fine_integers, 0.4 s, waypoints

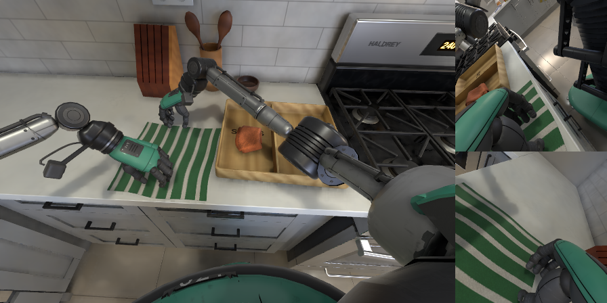R 584 37 955, 0 0 -100, 35 94 0, 34, tips 15 22 124, 21 72 125, 4 72 125, -12 72 122, -27 74 109. L 377 114 954, 0 0 -100, 35 94 0, 34, tips 15 -22 124, 21 -71 125, 4 -71 126, -13 -72 122, -27 -74 109. Base. Camera 94 -18 1387, 61 -15 -78, -23 -97 1
58423,3727,95521,-5588,-30892,-23,3448,1502,2229,12436,2100,7177,12517,371,7178,12511,-1238,7180,12155,-2732,7404,10946,37713,11410,95420,-5541,-30923,16,3429,1507,-2186,12432,2121,-7108,12514,400,-7121,12551,-1279,-7168,12176,-2734,-7391,10945,0,0,0

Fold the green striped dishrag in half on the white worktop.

57899,3424,92030,-5530,-30893,-26,3490,1536,2182,12385,2098,7182,12514,373,7183,12507,-1233,7140,12119,-2806,7342,10924,37492,11257,92248,-5536,-30837,18,3447,1494,-2125,12391,2123,-7098,12512,398,-7115,12555,-1303,-7099,12196,-2814,-7364,10955,1,6,-1
